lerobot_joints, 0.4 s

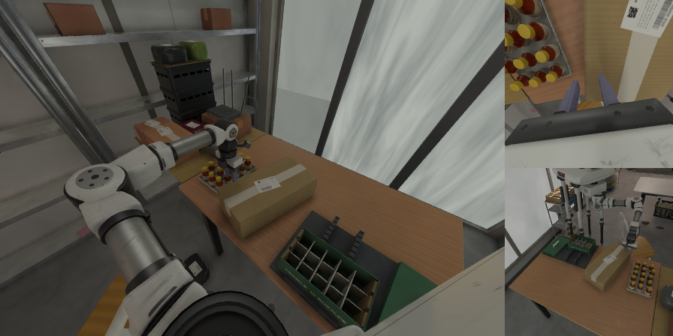R joints -34 101 95 94 80 85 4, 766 -126 164, 0 0 -100, -90 -44 0, 36. Torso joints 619. Base. Head -21 41. Camera 249 -30 669, 70 -26 -66, -35 -94 0
{"j1.pos": -33.5, "j2.pos": 100.7, "j3.pos": 94.6, "j4.pos": 94.2, "j5.pos": 79.6, "j6.pos": 84.8, "j7.pos": 4.0, "grip.pos": 32, "t1.pos": 619.2, "forward.pos": 0.0, "left.pos": 0.0, "turn_left.pos": 0.0, "pan.pos": -20.5, "tilt.pos": 41.3}

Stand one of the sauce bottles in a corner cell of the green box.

{"j1.pos": -28.1, "j2.pos": 97.2, "j3.pos": 97.1, "j4.pos": 73.8, "j5.pos": 81.1, "j6.pos": 85.2, "j7.pos": 18.8, "grip.pos": 32, "t1.pos": 619.2, "forward.pos": -0.2, "left.pos": 0.1, "turn_left.pos": 0.0, "pan.pos": -20.4, "tilt.pos": 41.4}
